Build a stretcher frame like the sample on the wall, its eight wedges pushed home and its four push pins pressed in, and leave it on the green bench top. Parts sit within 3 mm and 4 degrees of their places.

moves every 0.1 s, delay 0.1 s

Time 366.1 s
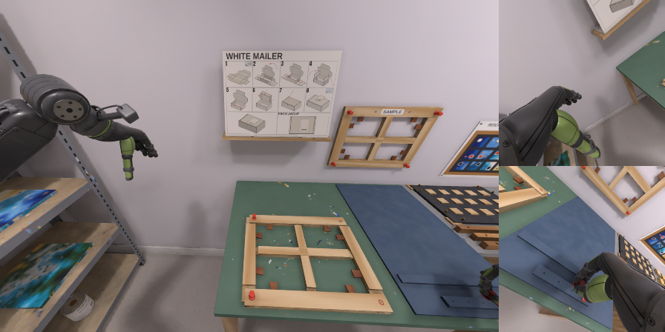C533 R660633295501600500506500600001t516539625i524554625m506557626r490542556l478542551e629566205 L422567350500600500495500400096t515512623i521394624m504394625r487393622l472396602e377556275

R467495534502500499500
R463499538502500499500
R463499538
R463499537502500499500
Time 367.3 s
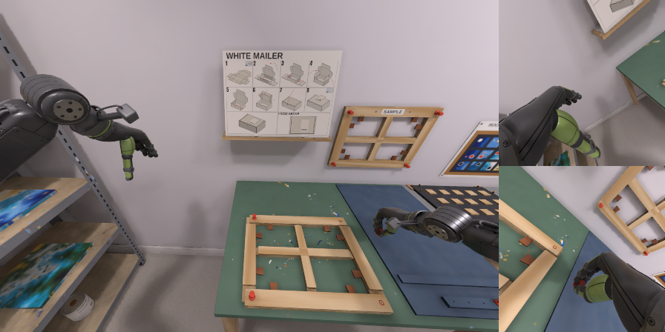C533 R615631343505600507505493600001t516539625i524554625m506557626r490543556l478542551e631563243 L422567350500600500495500400096t515512623i521394624m504394625r487393622l472396602e377556275

R464499536502500499500e485499543
R466500534502500499500
R470502529
R481509517501500499500
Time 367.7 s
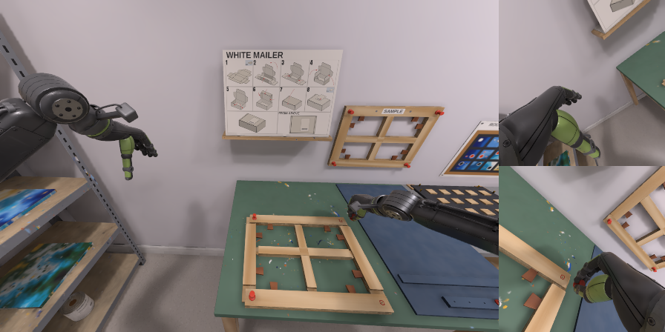C533 R600631359507599509504490599001t516539625i524554625m506557626r490543556l478542551e625562261 L422567350500600500495500400096t515512623i521394624m504394625r487393622l472396602e377556274

R493513506
R499509500
hold
R500500499
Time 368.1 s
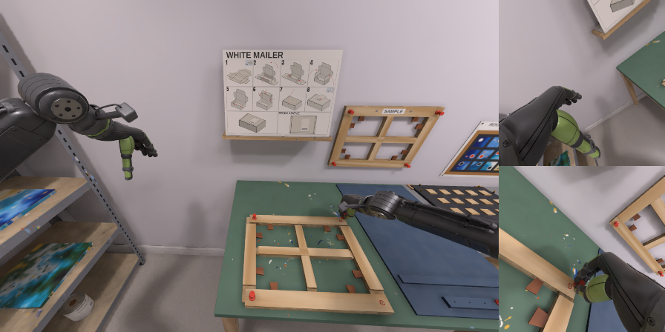C533 R597635362508599510504490599001t516539625i524554625m506557626r490543556l478542551e622564267 L422567349500600500495500400096t515512623i521394624m504394625r487393622l472396602e377556274

hold
hold
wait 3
Rt499509497
R501498499
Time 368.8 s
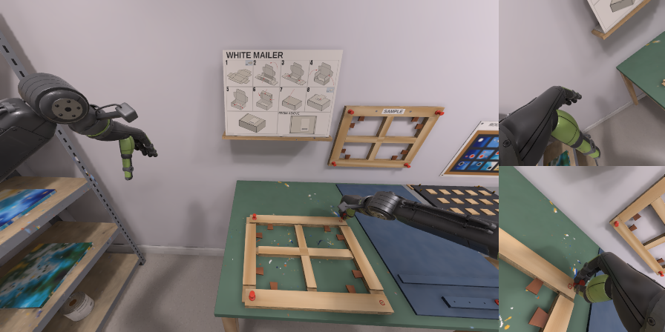C533 R597636362507599510504490599001t516539625i524554625m506557626r490543556l478542551e622564268 L422567350500600500495500400096t515512623i521394624m504394625r487393622l472396602e377556274

hold
hold
hold
R497500498500501500500
R494502497
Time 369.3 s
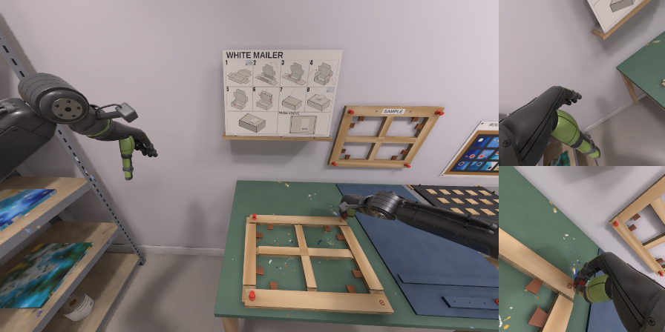C533 R597635362507599510504490599001t515539625i524554625m506557626r490543556l478542551e622564267 L422567350500600500495500400096t515512623i521394624m504394625r487393622l472396602e377556274

R495503498
R498504499500500499500
R499504499
R500505499
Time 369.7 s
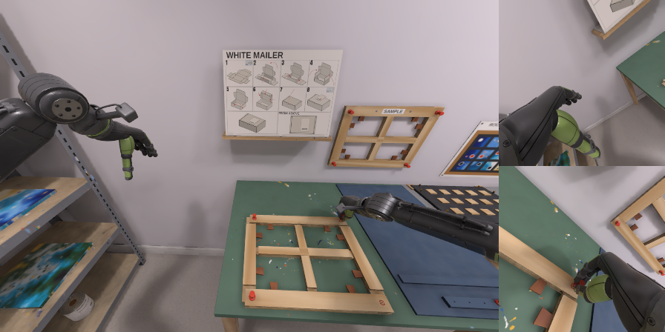C533 R596637362508599510505490599001t515539625i524554625m506557626r490543556l478542551e621565268 L422567350500600500495500400096t515512623i521394624m504394625r487393622l472396602e377556274

R500506498
R500508497t499510496m499492496
R500511497t500512496
R500514497t500513495i499496498
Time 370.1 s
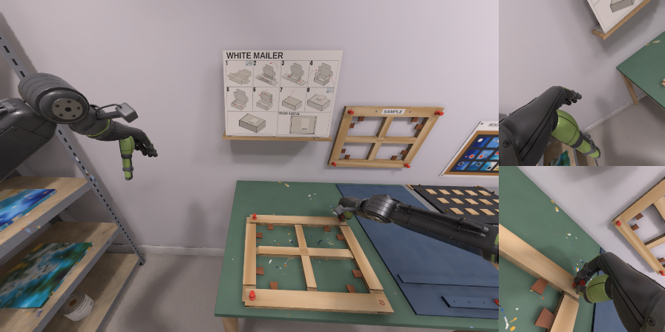C533 R596638363508599511505489599001t515539624i523553625m506557626r490543556l478542551e621566269 L422567350500600500495500400096t515512623i521394624m504394625r487393622l472396602e377556275

R501517496
R501519496t502514495i499496498
R501519496
R502518495m500489496
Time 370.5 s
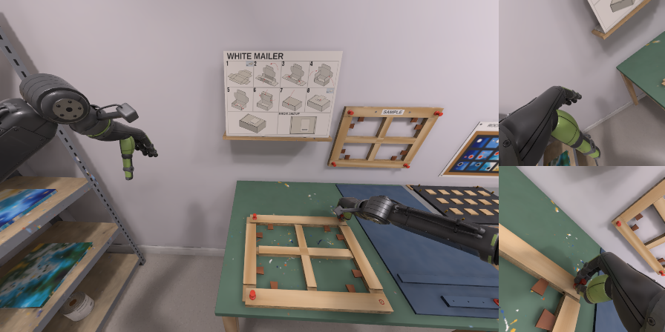C533 R596639364509599512505488599000t513541623i523553624m506559626r490543556l478542551e621567270 L422567350500600500495500400096t515512623i521394624m504394625r487393622l472396602e378556276

R502514496
R503510497
R502506498
R502502498e500497500
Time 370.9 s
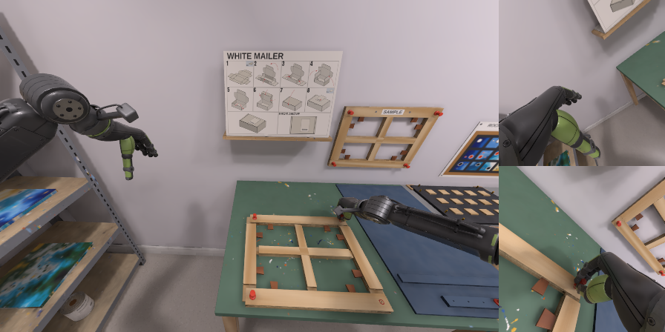C533 R595639363509599511505488599000t514542623i524553624m506560626r490543556l478542551e621567269 L422567350500600500495500400096t515512623i521394624m504394625r487393622l472396602e377556275

R501501498e500497500
R501502498e500497500
hold
hold
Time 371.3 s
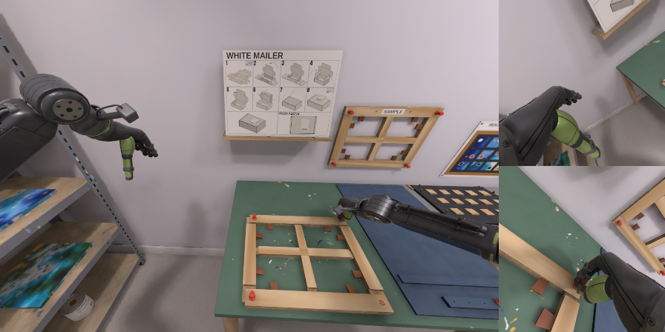C533 R595639362508599510505490599000t515542623i524553624m506559626r490543556l478542551e621565269 L422567350500600500495500400096t515512623i521394624m504394625r487393622l472396602e377556275

hold
hold
hold
R501498498
R500495498
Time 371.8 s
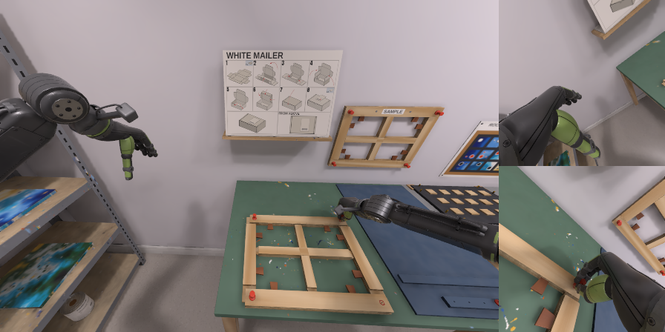C533 R595639362508599510505490599000t515542623i524553624m506559626r490543556l478542551e621565269 L422567350500600500495500400096t515512623i521394624m504394625r487393622l472396602e377556275

R500494498t500510496i499497499m500491496
R499495497t499508498i499498500m500492497
Rt499508497
R499500498
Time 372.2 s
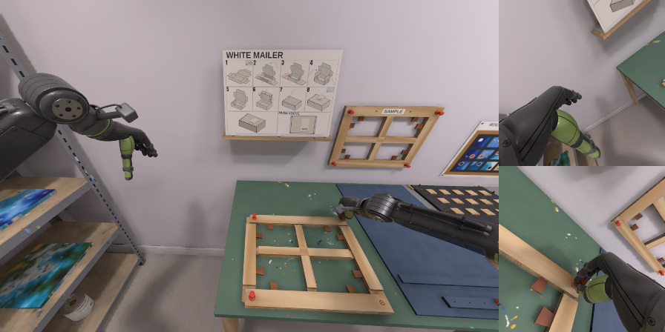C533 R595637361508599509505490599000t515542623i524553625m506559627r490543556l478542551e621564268 L422567350500600500495500400096t515512623i521394624m504394625r487393622l472396602e377556274

R499502498i499497499
R499504498
R500506499
R500507499
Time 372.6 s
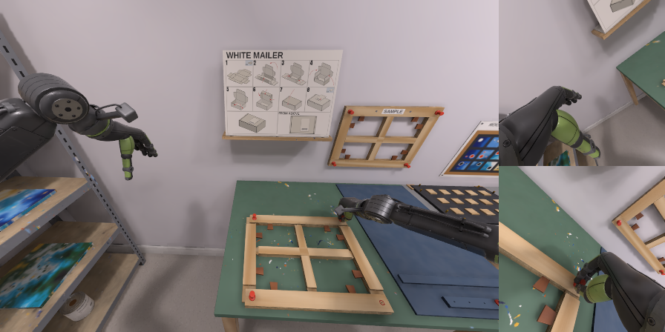C533 R595638361508599510505490599000t515541624i523553625m506559627r490543556l478542551e621565268 L422567350500600500495500400096t515512623i521394624m504394625r487393622l472396602e377556274

R500509498t499510496
R501513497t500511496i499497498m500491496
R501516496t500512496i499496498m500490495
R501518496t503512496i499495498m500489495
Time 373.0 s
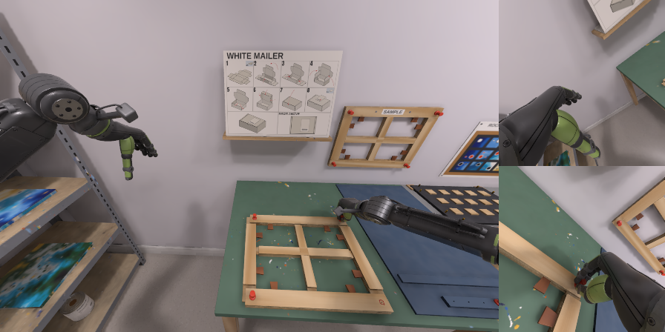C533 R595639362508599511505489599000t513542623i523553625m506559627r490543556l478542551e622566269 L422567350500600500495500400096t515512623i521394624m504394625r487393622l472396602e377556275

R502518496m500488495
hold
R503514497
R503510497
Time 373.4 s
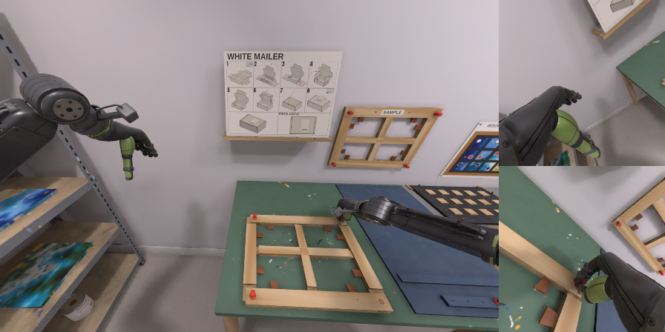C533 R595639363509599512505488599000t512542623i523553625m506560627r490543556l478542551e622566270 L422567350500600500495500400096t515512623i521394624m504394625r487393622l472396602e378556276

R502506498
R502502498
R501501498
hold
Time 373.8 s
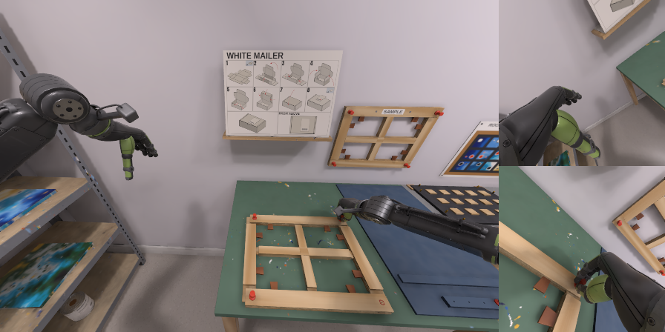C533 R595639362508599510505489599000t514542623i524553625m506559627r490543556l478542551e622566269 L422567350500600500495500400096t515512623i521394624m504394625r487393622l472396602e377556275

hold
hold
hold
hold
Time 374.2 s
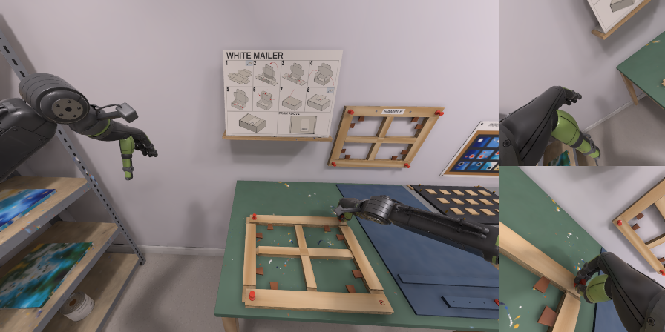C533 R595639361508599510505490599000t514542623i524553625m506559627r490543556l478542551e621566268 L422567350500600500495500400096t515512623i521394624m504394625r487393622l472396602e377556275

R501506498
R501509498
R501513497
R501516496
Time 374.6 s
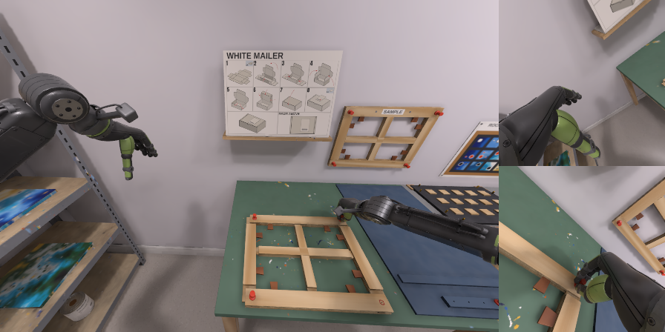C533 R595639362508599511505489599000t514542623i524553625m506559627r490543556l478542551e622566269 L422567350500600500495500400096t515512623i521394624m504394625r487393622l472396602e377556275

R501520496
R502523496
R502524496
R503523496
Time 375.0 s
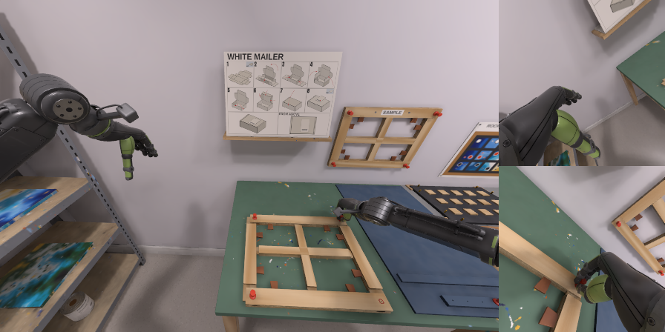C533 R595639363509599512505487599000t512543623i524553625m506561627r490543556l478542551e622567270 L422567350500600501495501400096t515512623i521394624m504394625r487393622l472396602e378556276

R503518497
R503512497
R503507498
R502502498e500497500
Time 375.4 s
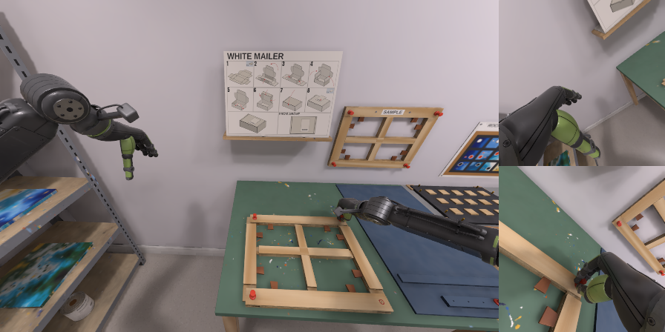C533 R595639362509599511505488599000t513543623i524553625m506560627r490543556l478542551e622567269 L423567350500600500495500400096t515512623i521394624m504394625r487393622l472396602e378556276

R502501498e500497500
Re500498500
hold
hold
